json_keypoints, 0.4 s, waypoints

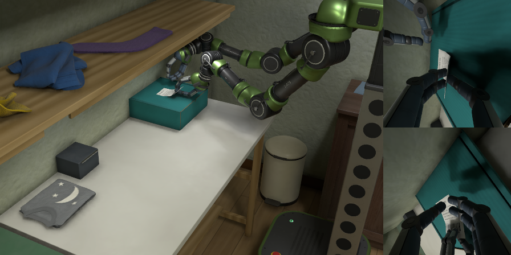R 820 -76 153, 34 47 -82, -48 -66 -58, 4, tips 0 -11 146, 12 10 146, -12 10 147. L 740 -10 124, 84 6 -53, -53 -4 -85, 0, tips 0 6 145, 12 -7 146, -12 -7 146. Base. Camera -144 1739 1040, 37 -79 -49, -90 -44 3
{"right": {"points": [779.6, -132.5, 250.8, 825.7, -68.4, 159.6, 814.5, -84.2, 145.9], "thumb": [0.0, -11.0, 145.6], "index": [11.5, 9.8, 146.5], "middle": [-11.5, 9.9, 147.0]}, "left": {"points": [638.9, -17.7, 187.6, 735.0, -10.8, 115.3, 745.6, -10.0, 132.2], "thumb": [0.0, 6.3, 144.9], "index": [11.5, -6.6, 146.5], "middle": [-11.5, -6.8, 145.9]}, "base": [0.0, 0.0, 0.000]}

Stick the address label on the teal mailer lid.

{"right": {"points": [784.2, -73.8, 226.8, 830.5, -9.7, 135.7, 819.1, -25.7, 121.8], "thumb": [0.0, -11.2, 145.7], "index": [11.5, 10.4, 146.6], "middle": [-11.5, 9.8, 147.0]}, "left": {"points": [639.1, -17.2, 187.5, 735.1, -10.3, 115.1, 745.7, -9.5, 132.1], "thumb": [0.0, -0.6, 142.0], "index": [11.5, 0.5, 143.3], "middle": [-11.5, 0.2, 142.8]}, "base": [-0.1, -0.1, 0.000]}
